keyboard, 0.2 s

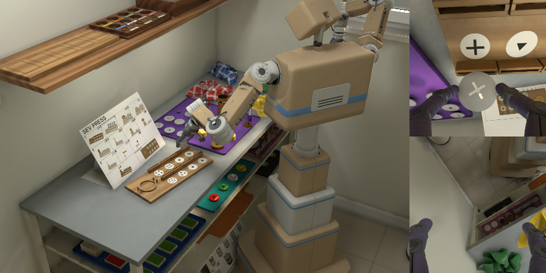R 701 1007 2355, 0 100 0, -92 0 -39, 126, tips 0 -74 146, 0 74 147. L -110 1216 1891, -38 86 33, -66 0 -75, 51, tips 0 34 146, 0 -34 147. Base. Camera 1285, 0 53 85, 100 0 0

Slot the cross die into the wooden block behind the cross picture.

L> d1 f1 i1 j1 x15
